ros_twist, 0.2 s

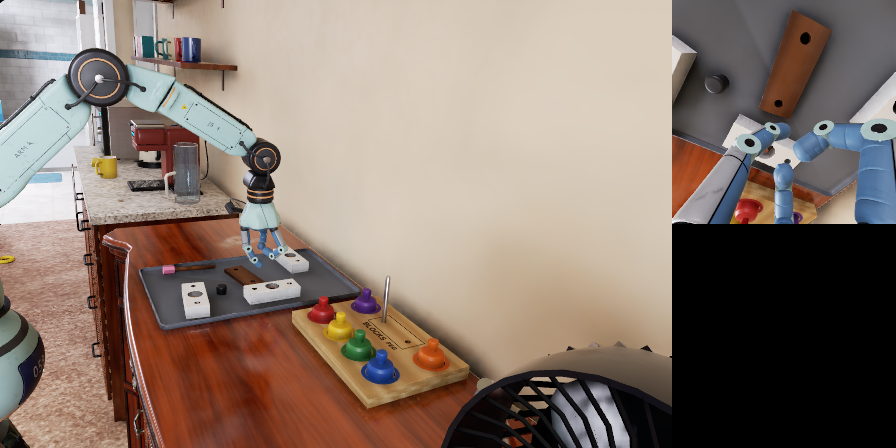R 555 78 1026, 1 1 -100, 97 24 1, 9, tips 0 0 147, 17 9 108, -16 9 108. Base. Camera 382 -1034 1480, 29 91 -30, 96 -29 6

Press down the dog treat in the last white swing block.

twist: {linear: {x: -0.212, y: -0.184, z: 0.003}, angular: {x: -0.03, y: 0.02, z: -1.20}}
gripper: {position: 0.009}
thumb: {thumb_x: 0.000, thumb_y: 0.000, thumb_z: 0.000}
index: {index_x: 0.000, index_y: 0.000, index_z: 0.000}
middle: {middle_x: 0.000, middle_y: 0.000, middle_z: 0.000}
cmd_vel: {linear: {x: 0.000, y: 0.000}, angular: {z: 0.00}}
